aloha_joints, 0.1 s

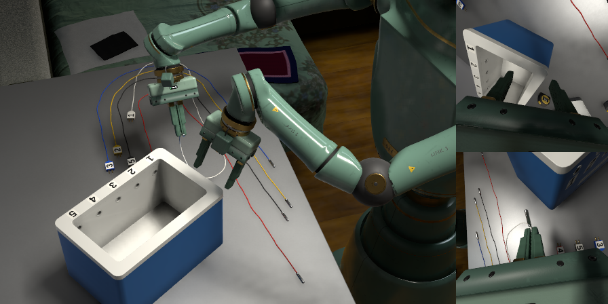R joints 56 42 -41 72 120 -101 145, 558 -271 132, 7 56 -83, 99 -14 -1, 1. L joints 70 -6 -53 73 76 -129 133, 572 -42 216, 37 -1 -93, -50 84 -21, 70. Torso joints 348. Camera 978 896 1302, -30 -64 -71, -91 42 0
[1.217, -0.109, -0.920, 1.275, 1.330, -2.247, 2.325, 0.63, 0.970, 0.736, -0.708, 1.258, 2.086, -1.767, 2.525, 0.01, 0.348]

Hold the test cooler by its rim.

[1.278, -0.126, -0.951, 1.114, 1.277, -2.189, 2.128, 0.63, 1.020, 0.670, -0.678, 1.118, 1.976, -1.718, 2.342, 0.00, 0.348]
